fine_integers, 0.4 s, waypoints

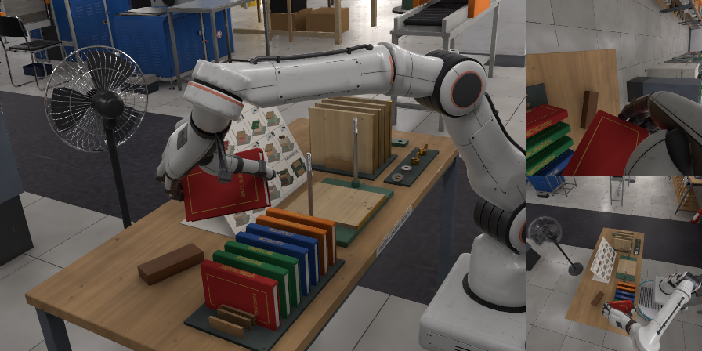R 513 357 296, 2 -70 -71, 92 28 -26, 136, tips 21 -29 168, 30 162 169, 6 162 170, -17 163 164, -39 152 143. Base. Camera -136 1120 762, 53 -74 -41, -83 -56 -8
51288,35714,29627,14176,21394,-8586,13630,2118,-2888,16760,3035,16191,16853,587,16228,16960,-1736,16285,16410,-3935,15153,14293,0,0,0

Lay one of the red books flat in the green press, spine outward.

55497,27112,31900,13607,24414,-6880,13630,1720,114,17562,2888,14135,17463,674,15107,17250,-1718,15910,16540,-3977,15435,14094,14,4,1
